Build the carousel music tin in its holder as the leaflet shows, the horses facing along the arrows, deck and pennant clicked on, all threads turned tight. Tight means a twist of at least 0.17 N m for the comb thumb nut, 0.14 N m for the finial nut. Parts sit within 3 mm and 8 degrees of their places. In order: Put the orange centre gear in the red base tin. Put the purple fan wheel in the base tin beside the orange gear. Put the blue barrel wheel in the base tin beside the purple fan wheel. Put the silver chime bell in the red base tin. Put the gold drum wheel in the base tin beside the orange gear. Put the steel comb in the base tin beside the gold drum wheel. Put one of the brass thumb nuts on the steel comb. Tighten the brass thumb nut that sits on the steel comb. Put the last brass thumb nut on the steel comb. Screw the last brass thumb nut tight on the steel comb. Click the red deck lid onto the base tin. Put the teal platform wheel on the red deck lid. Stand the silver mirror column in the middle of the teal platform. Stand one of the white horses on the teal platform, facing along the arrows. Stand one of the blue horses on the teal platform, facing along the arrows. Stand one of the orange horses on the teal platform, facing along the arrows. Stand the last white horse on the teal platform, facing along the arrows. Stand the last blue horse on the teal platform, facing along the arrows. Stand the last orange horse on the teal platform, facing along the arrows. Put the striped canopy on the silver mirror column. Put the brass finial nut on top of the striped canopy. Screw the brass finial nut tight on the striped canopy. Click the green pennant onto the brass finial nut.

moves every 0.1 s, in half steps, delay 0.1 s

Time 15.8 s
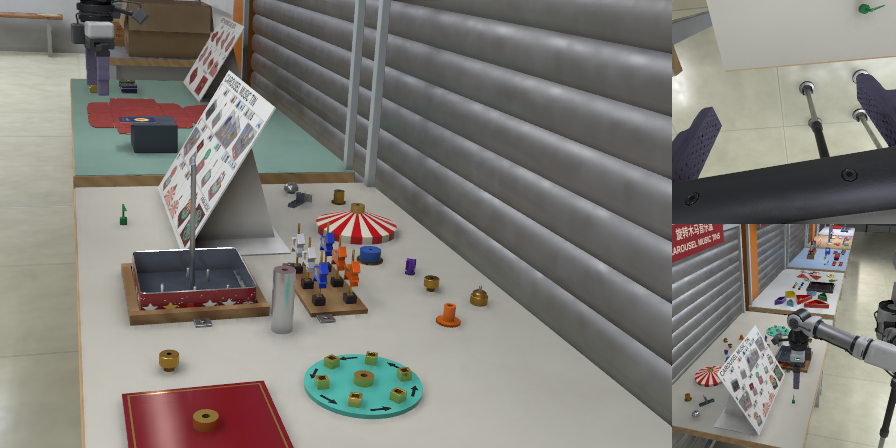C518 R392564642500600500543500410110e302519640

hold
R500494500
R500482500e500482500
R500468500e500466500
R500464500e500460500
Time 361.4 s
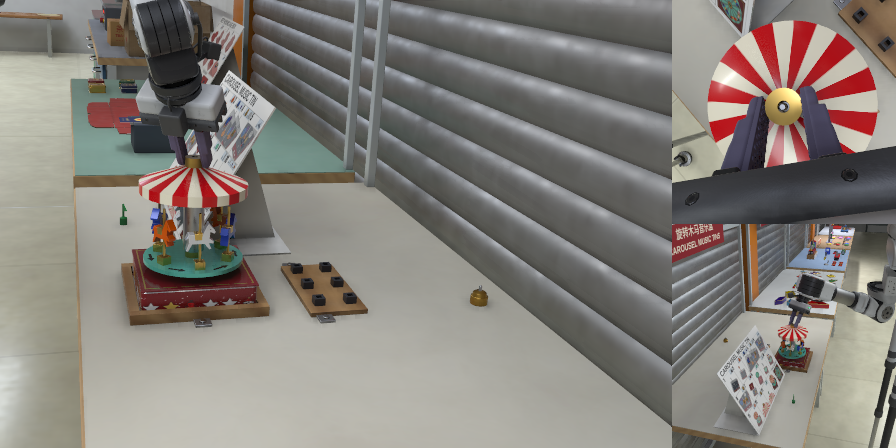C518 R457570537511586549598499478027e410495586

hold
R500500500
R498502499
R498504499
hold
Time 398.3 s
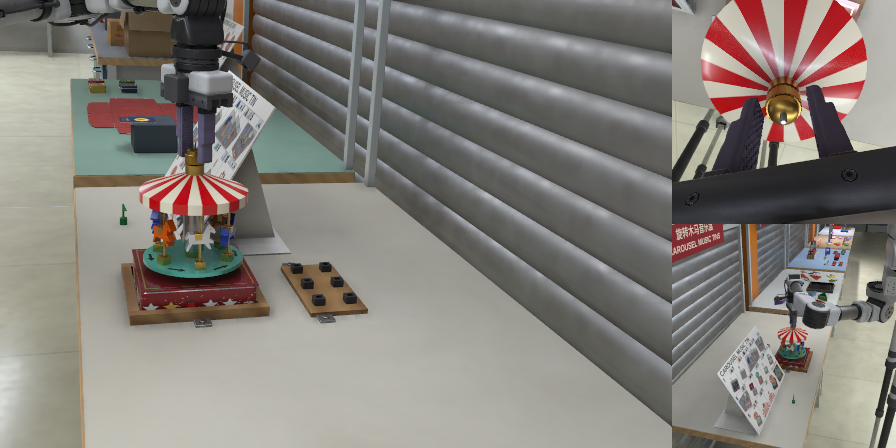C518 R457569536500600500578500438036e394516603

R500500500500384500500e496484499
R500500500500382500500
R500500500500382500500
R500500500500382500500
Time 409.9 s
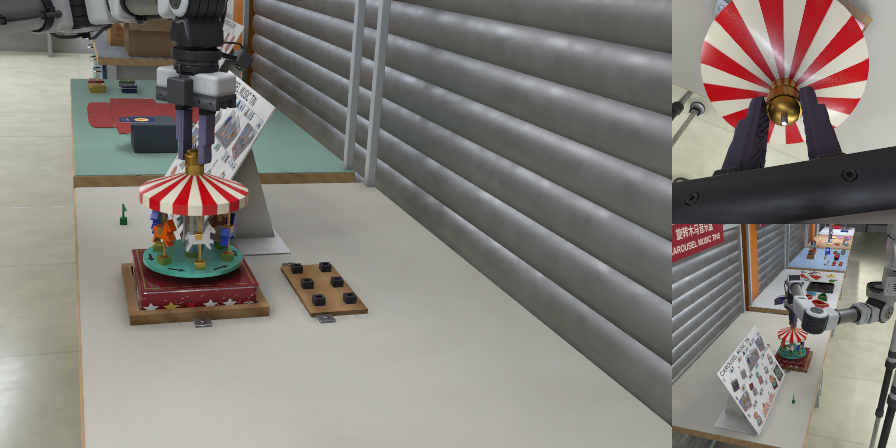C518 R457570536500600500582500442026e396522603

R500502500500526500500
R500502500500508500500
hold
hold
R500502500500524500500
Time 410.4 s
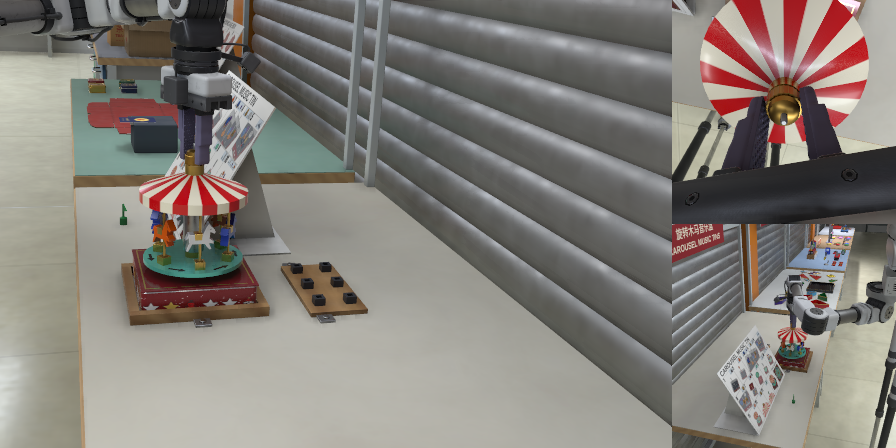C518 R457570536500600500571500429026e396523603

R500502500500542500500
R500502500500536500500
hold
R500500500500504500500
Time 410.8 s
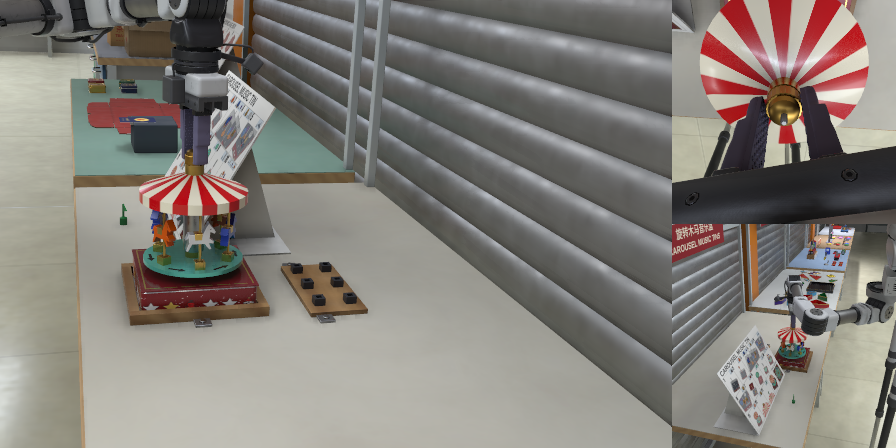C518 R457570536500600500556500417027e396523603

hold
hold
R500500500500524500500
R500500500500542500500
R500500500500534500500
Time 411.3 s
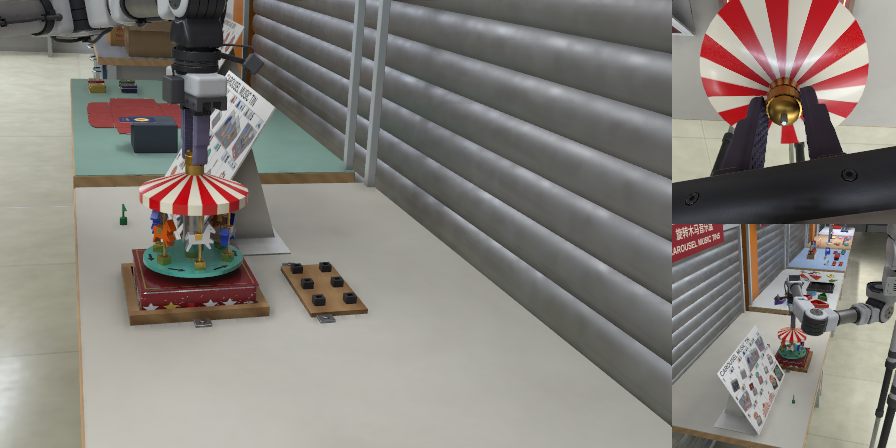C518 R457570536500600500552500414027e396524603

R500500500500514500500
hold
hold
R500500500500522500500
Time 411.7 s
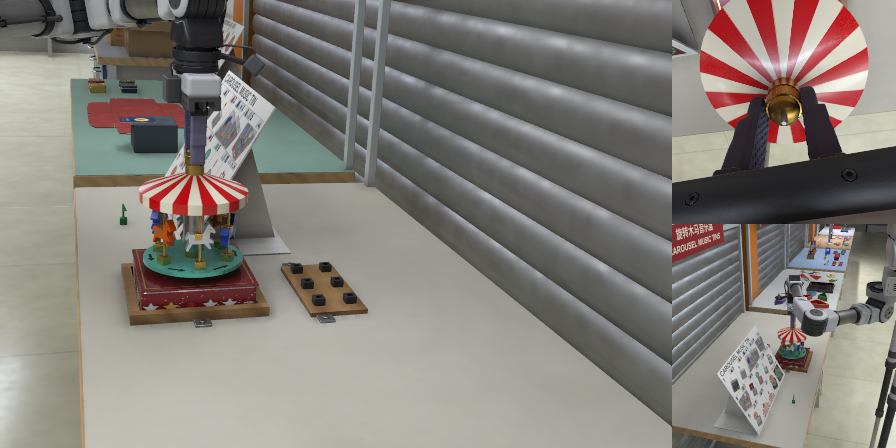C518 R457570536500600500538500407026e396524603

R500500500500540500500e502510499
R500500500500534500500
hold
hold
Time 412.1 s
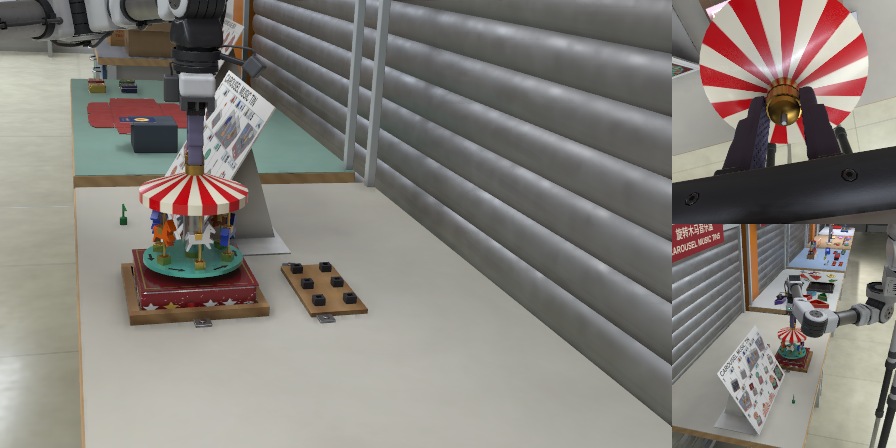C518 R457570536500600500520500402025e396526603

hold
R500500500500500500510
hold
hold
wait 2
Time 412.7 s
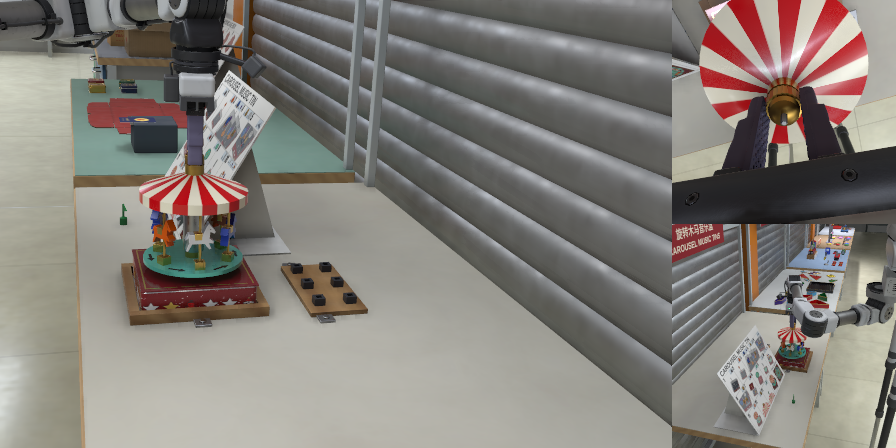C518 R457570536500600500520500402033e396526603

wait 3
R500496500e498490501
R500488500e498474499
R499476502e494456500
R499468504500498500500e491460502
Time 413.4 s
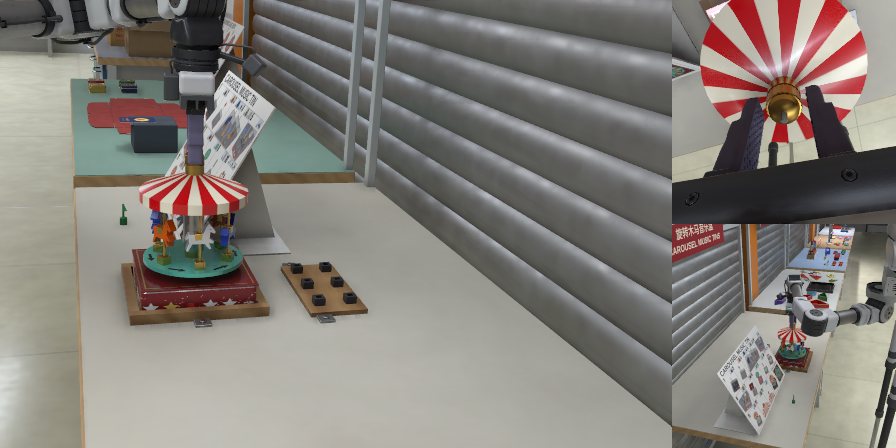C518 R457568536500600500520500402035e395521603

R495464511501490498500e484466504
R490462520502482494500e474478509
R482466539503468490500e453478517
R475474557503456488497e434486524
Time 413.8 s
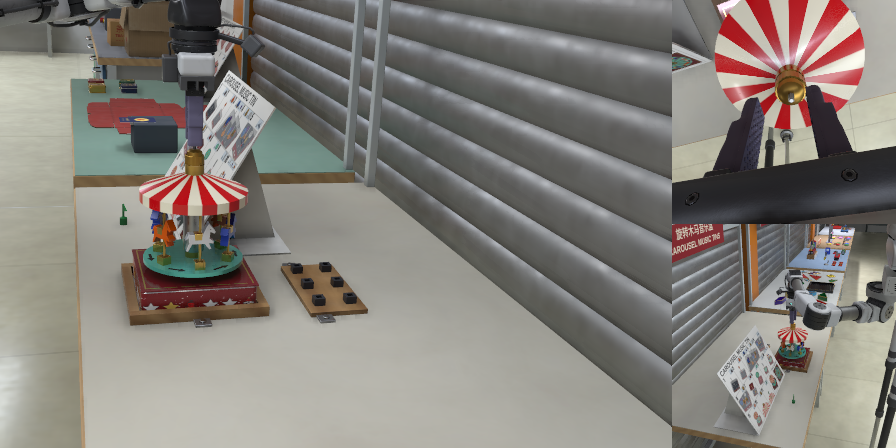C518 R456562538502600500526500403035e393516604

R470494572506448487500
R468512580508444488500
R465532583509440490500
R464546585509438490500
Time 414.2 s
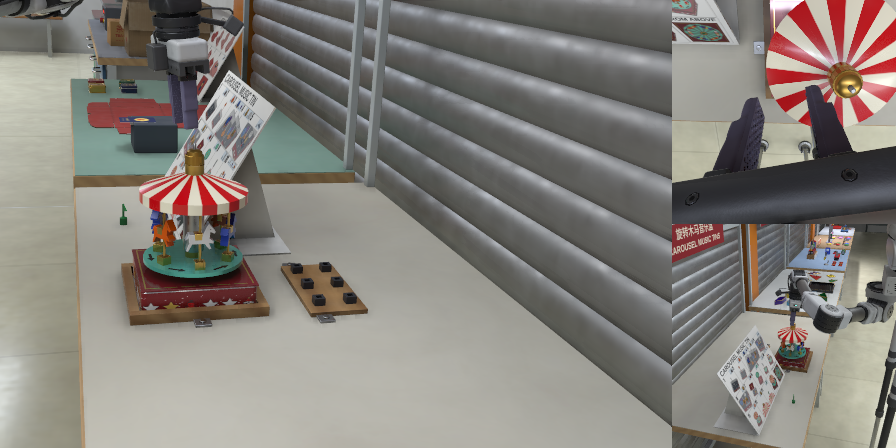C518 R450560552510599506556500417035e378514609

R462558587511440491500
R462562587511440493500
R461566582512440493500
R457570581512440495500
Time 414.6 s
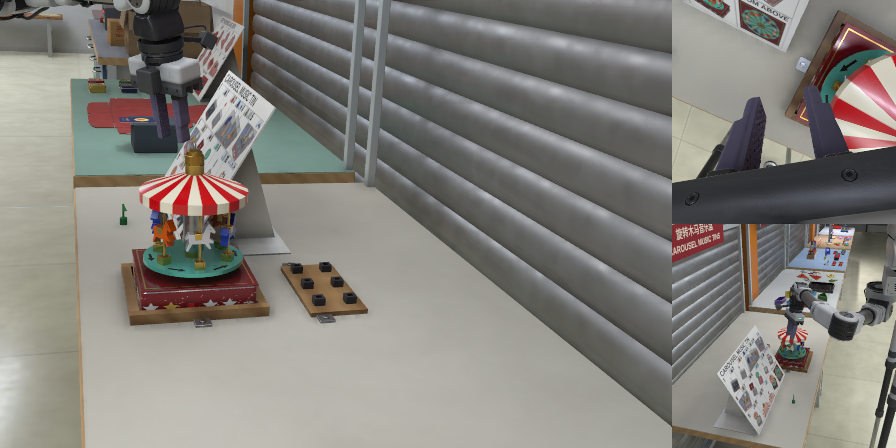C518 R443570569511598517586500448032e362517612

R456570579514442496500e451526504
R454570578516440496500e457530504
R452570576517440499500
R451572575516440501500
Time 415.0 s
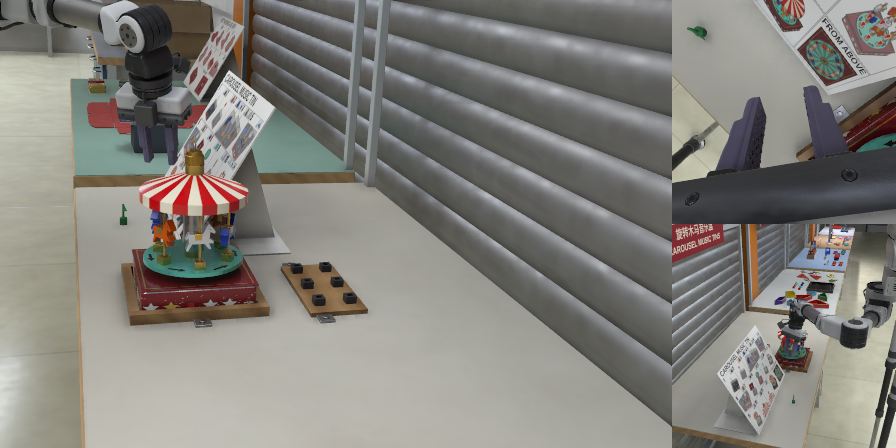C518 R434584585504595530599499487032e352522613

R447572572518442503500
R445572567518442503500
R446568563517444505500
R450564556517450507500
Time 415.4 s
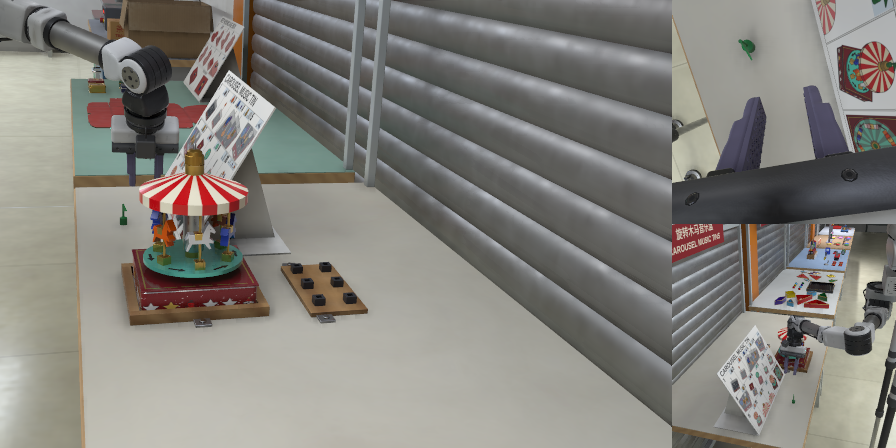C518 R424599600489591540596500528032e349527613

R461550540513462506500
R474534526509476505500e510496501
R486514512503488503500e512482503
R496504505502496501500
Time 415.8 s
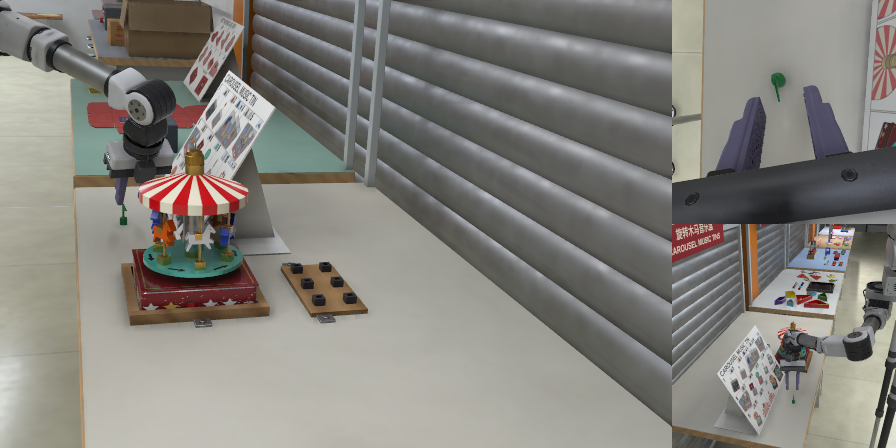C518 R415610609474587542584499554032e349531613

hold
hold
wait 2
R498506499500502500500
R493516502500506500500
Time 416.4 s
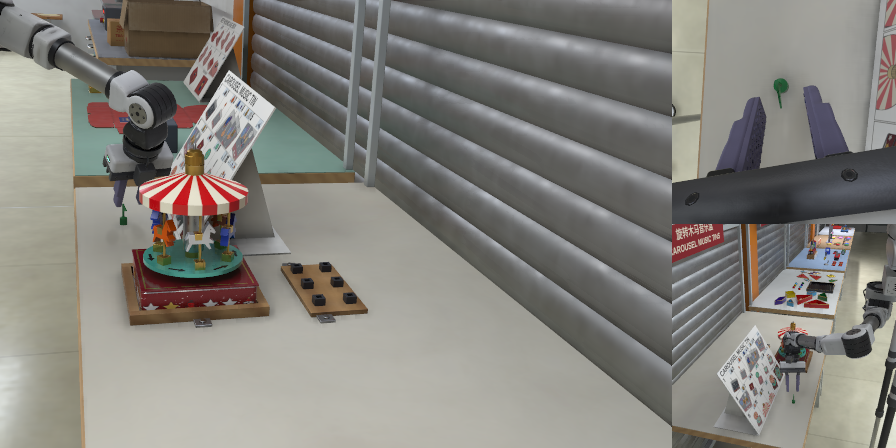C518 R415610609473586543583499555032e350529613

R489530507500508500500
R486540512500508500500
R487540515
R489534516500502500500
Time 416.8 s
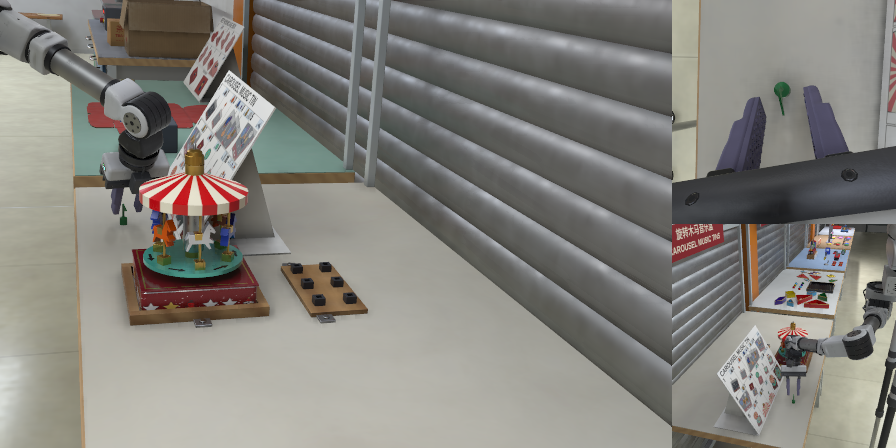C518 R413617611475586544586499551032e348531613

R492522512
R496514507
hold
hold
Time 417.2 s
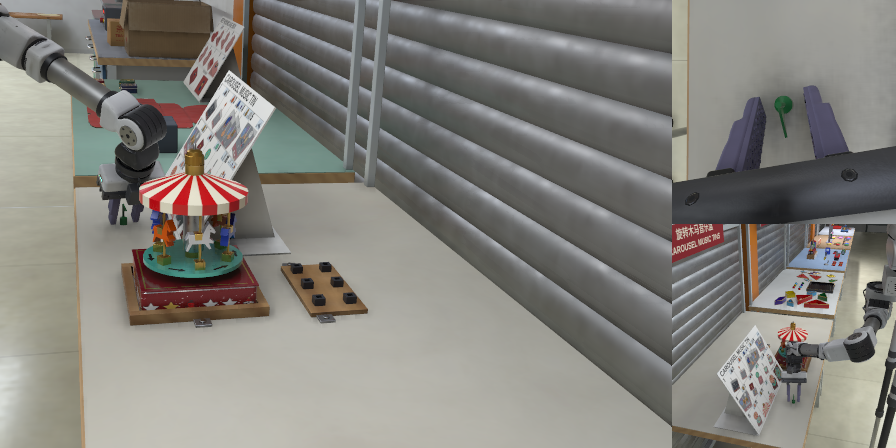C518 R411621613475586544586499550032e347532613

hold
R500500500500500500468
hold
hold
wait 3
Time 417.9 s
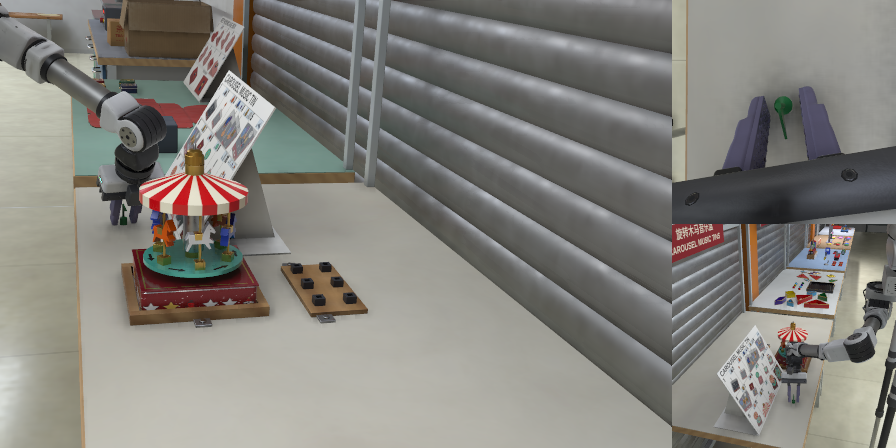C518 R411621613475586544586499550018e347532613

hold
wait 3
R501490498
R504478495
R511460484
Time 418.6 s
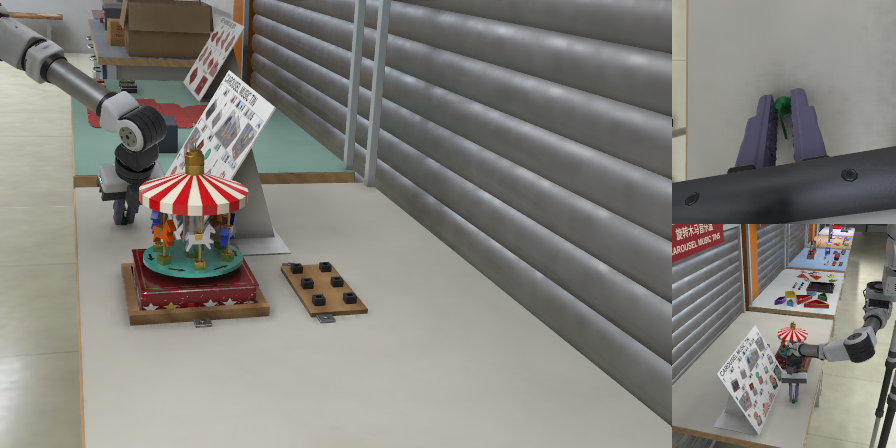C518 R411621613475586544586499550013e347532613

R521444471498502499500e512480502
R534430456e524480503
R542426442496504499500
R547424435496506499500e559440499
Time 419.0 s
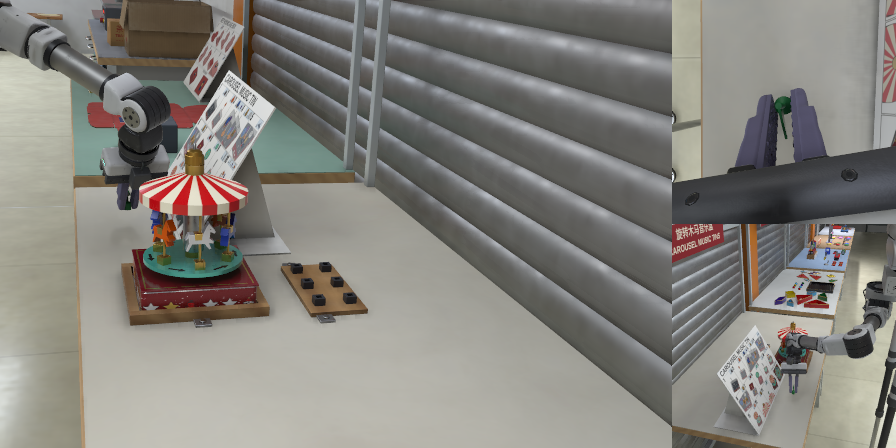C518 R415610608476587544587499550013e349528613

R546426430494506498500e557436496
R546426428495508496500e562428489
R547430426495508496500e560436487
R549430427494510498500e561442485
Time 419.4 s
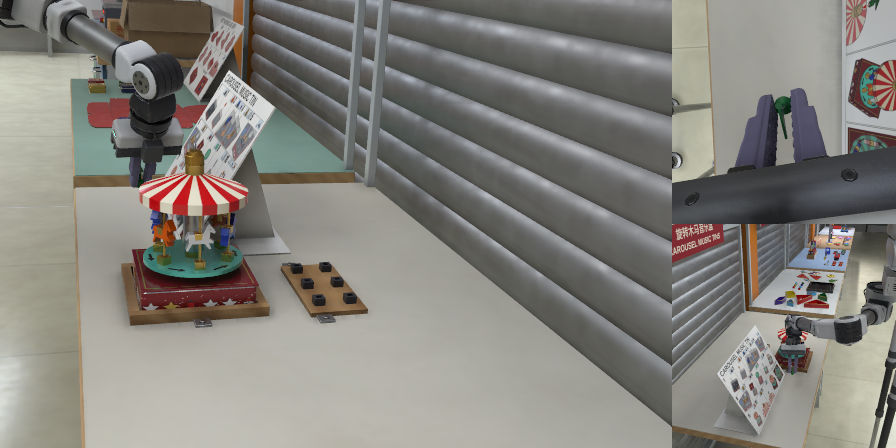C518 R425595594479589542589499546013e360517612

R549434425492512498500e556466486
R550436423492512498500
R549436421494512498500
R547438418496510499500
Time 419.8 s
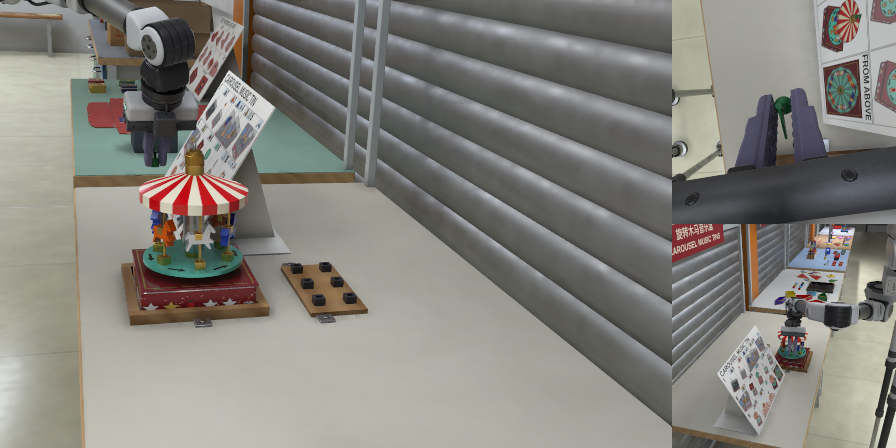C518 R436580576485591539593499538013e376507608

R548440416497508497500
R546444416498506499500
R547446414500506500500
R545448413502504501500
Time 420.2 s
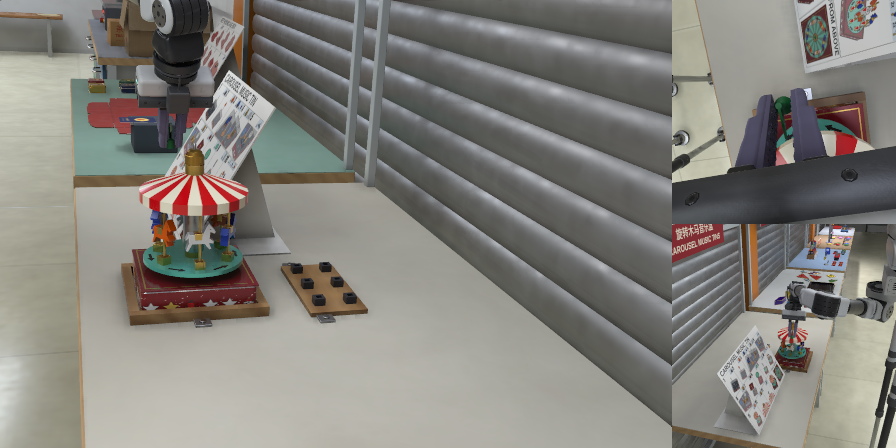C518 R444569562488592538594499533013e387503603

R545450413506502502500
R540460420510500503500
R538472428513500504500
R527488450512502503500
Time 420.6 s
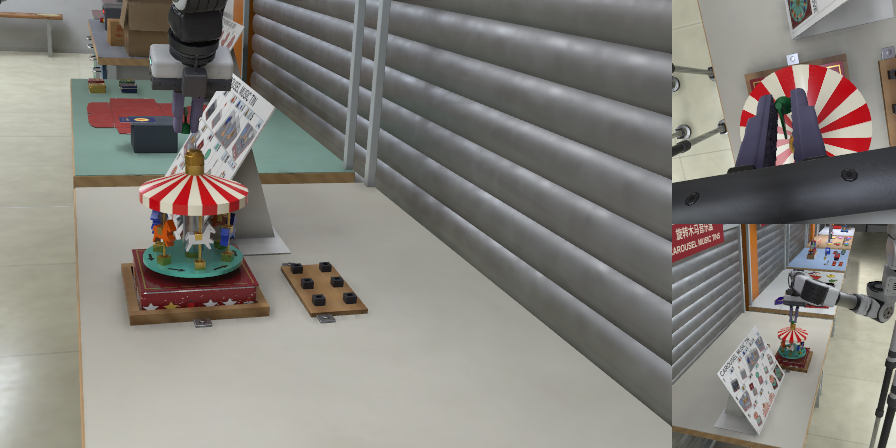C518 R452559544487590541595499531013e404497591

R515496469510502503500
R505502489
hold
hold
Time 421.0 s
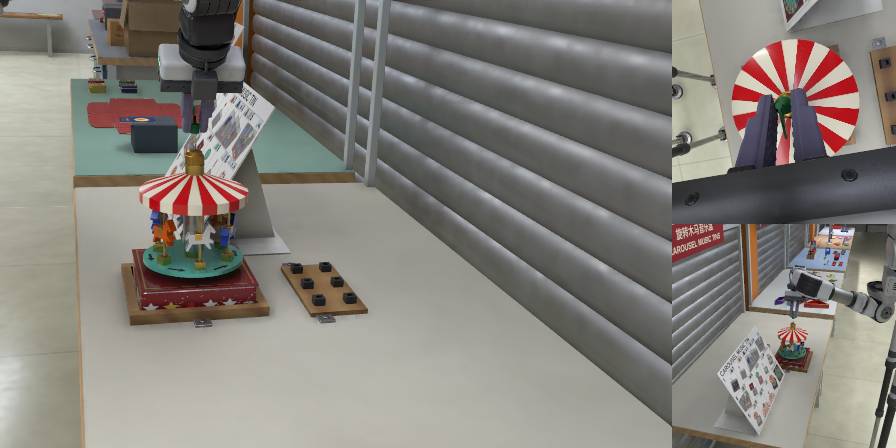C518 R456557536486587547595499530013e413495583

R500500500
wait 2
R500504500
R500510500
R500516500
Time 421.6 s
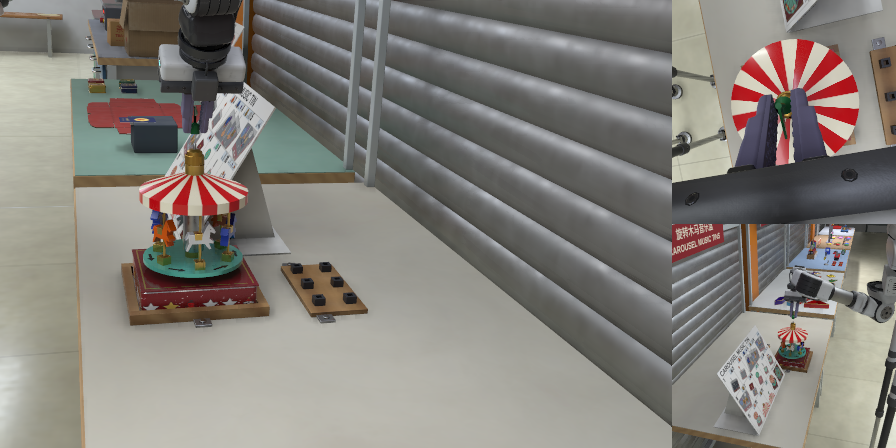C518 R456558536486587547595499530013e413495583

R500518500
R500520500
R500518500
R500514500
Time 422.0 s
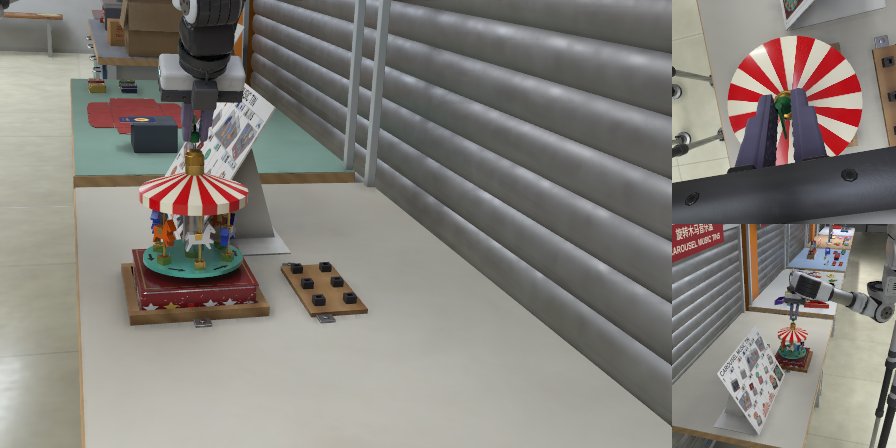C518 R456561536485587547595499530013e414497583

R500508500
R500504500
hold
hold
R500504500
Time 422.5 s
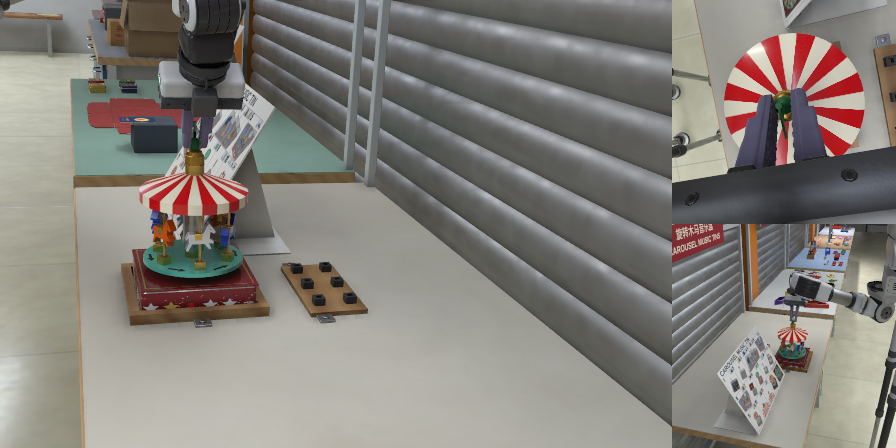C518 R456563536486587547595499530013e414498583

R500508500
R500512500
R499514502
R499518502
R499522502
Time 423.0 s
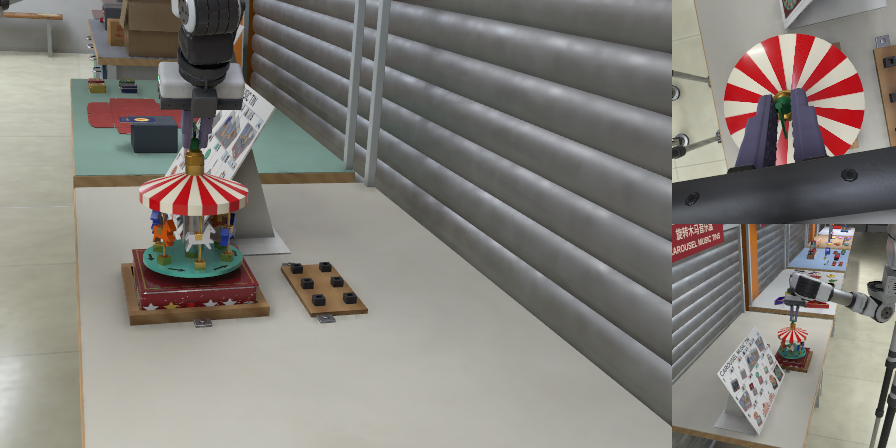C518 R456563536486587548595499530013e415498583

R499524502
R499526504
hold
hold
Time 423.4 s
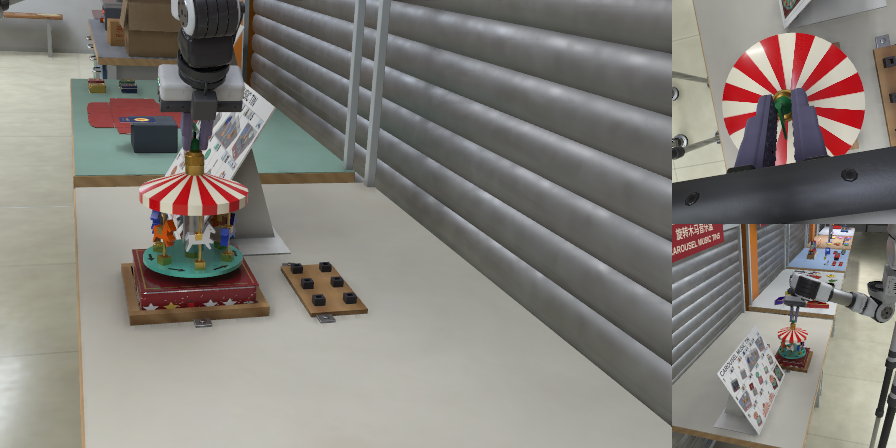C518 R456564536486586548595499530014e415498583

hold
R499512502
R500504500
R500498500
R500496500
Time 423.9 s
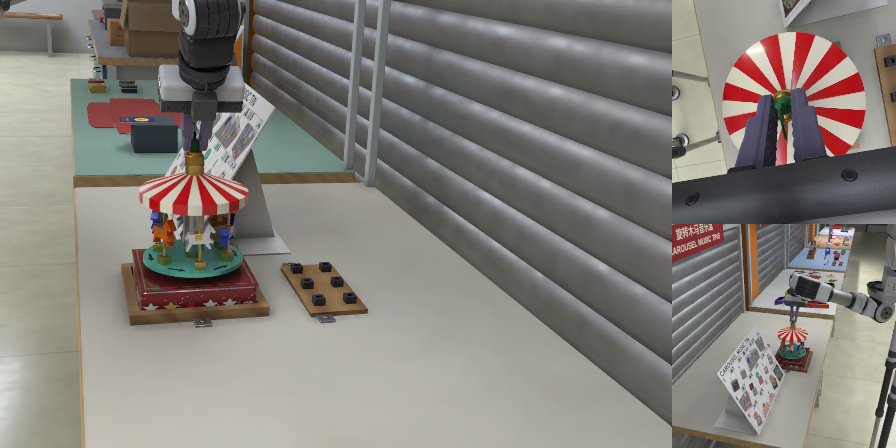C518 R456564536486587548595499530013e415498583

hold
hold
R500494500
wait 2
R500498500
R500500500500500500510
R500500500500500500508
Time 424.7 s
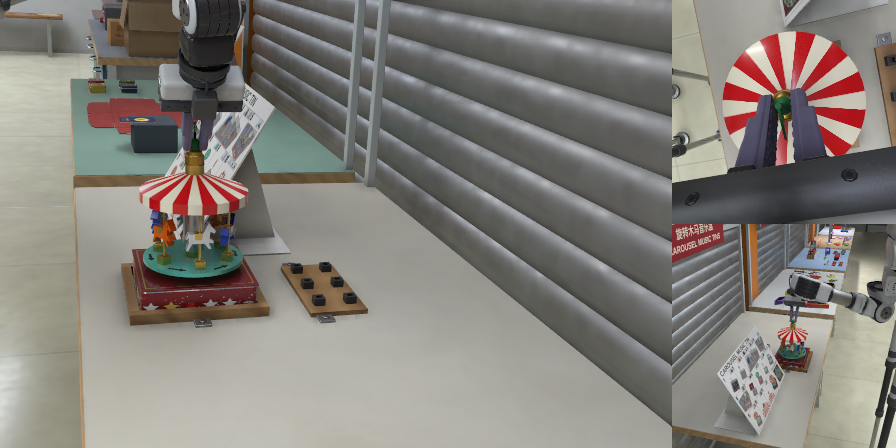C518 R456564536486587547595499530013e414498584

hold
hold
hold
hold
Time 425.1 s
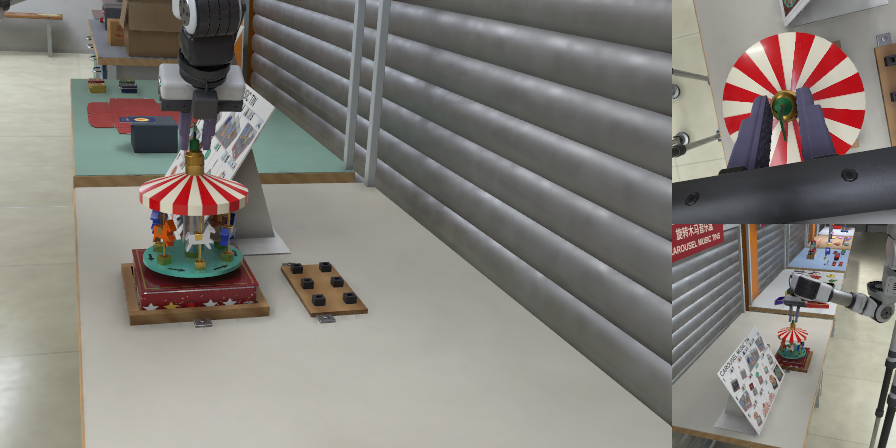C518 R456564537486587547595499530021e414498584

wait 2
R501494496
R503486490e504498495
R505470483e508494488
R507462475
R515460465496496499500
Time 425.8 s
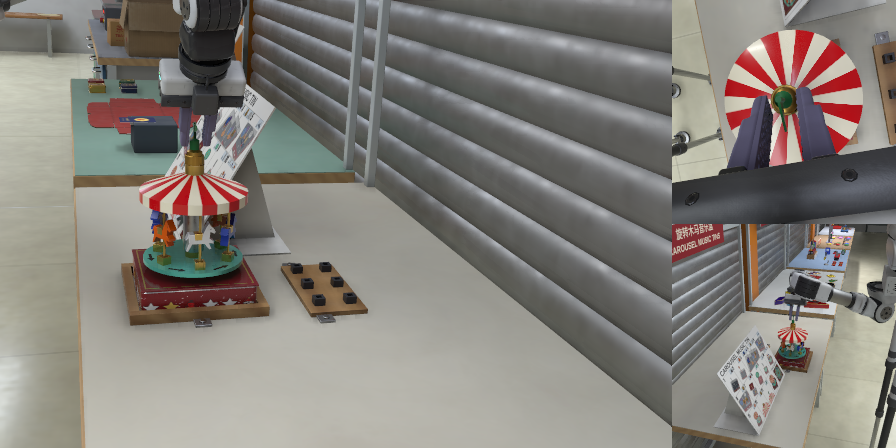C518 R457561535486587547595500530021e415498582

R523470452493490496540
R532494441489484495540
R541522433488480497540
R545552438492482498540
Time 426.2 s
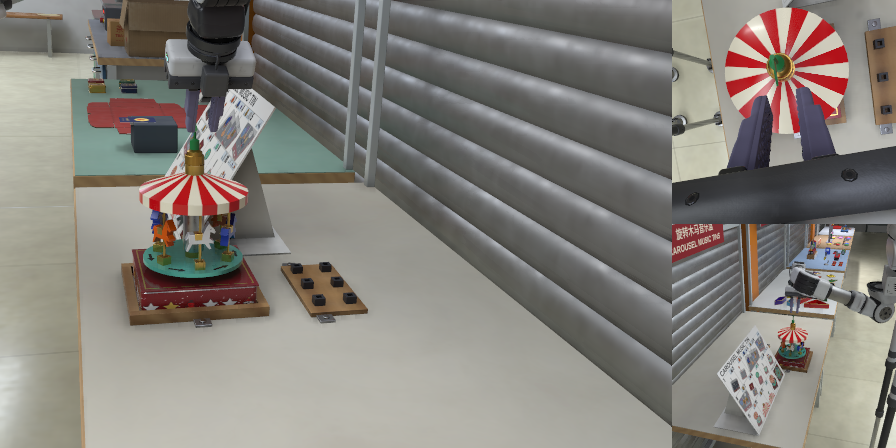C518 R461555526485589542593499536021e420496577

R545572449500482500540e549518440
R542584463507482504540e549520433
R539588474514478508540e550532429
R535590481521472513529e552540417
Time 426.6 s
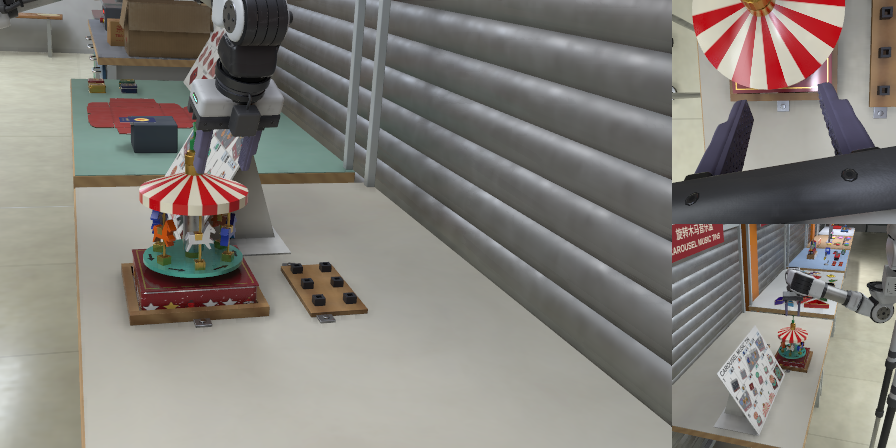C518 R470568515478589539588500548061e430501565

R529584486526468518500e551534400
R524568488529468521500e546540395
R517552491529472523500e539556403
R512534493523480519500
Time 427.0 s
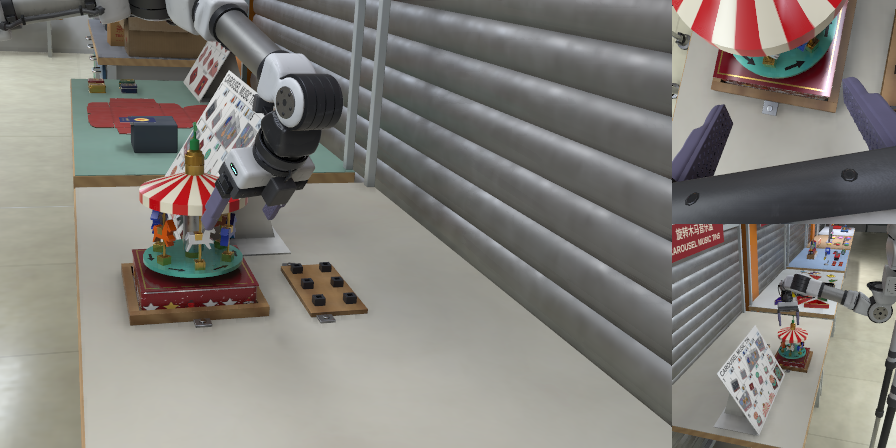C518 R475585512459578547576500565090e440509547

R507520496514488515500
R502508499507494506500
hold
hold
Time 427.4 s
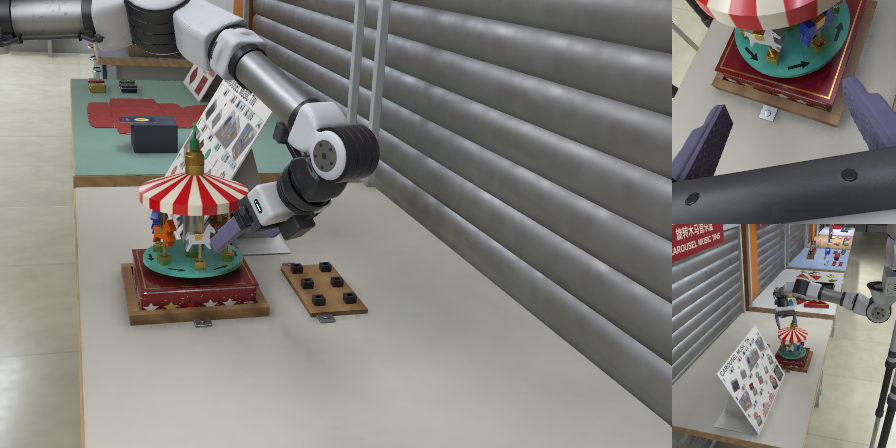C518 R477590511446567551568500573090e444518536

R500500500500500500500
hold
hold
hold
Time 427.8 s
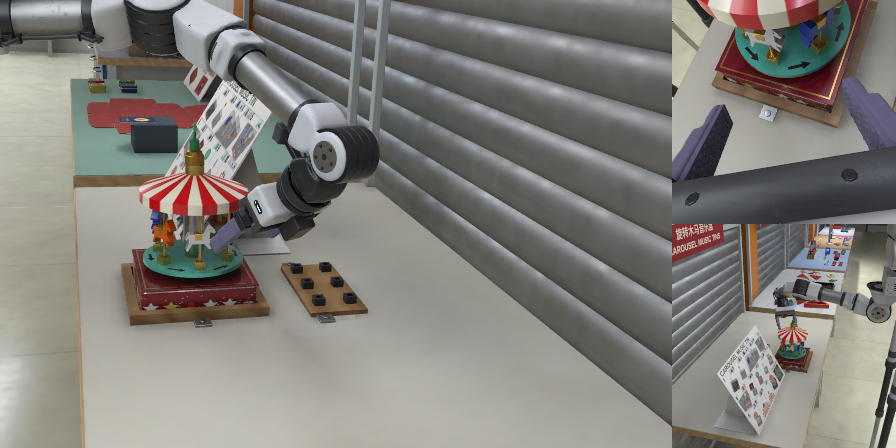C518 R477590511446567551568500573090e444518536

hold
hold
hold
hold
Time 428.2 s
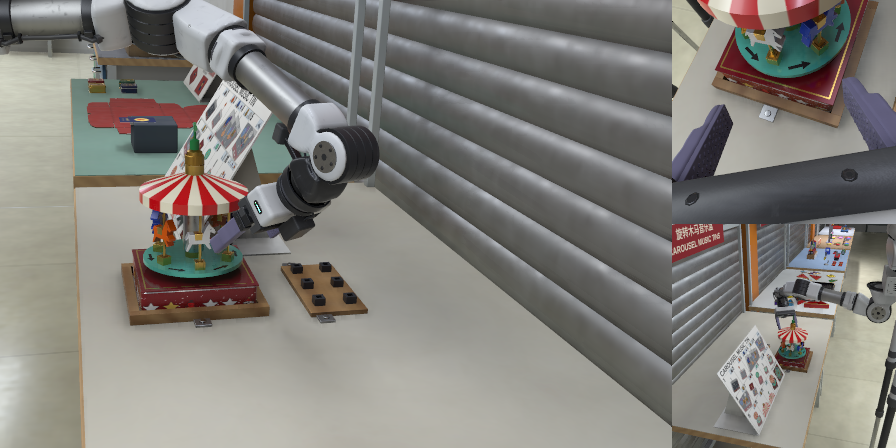C518 R477590511446567551568500573090e444518536

done
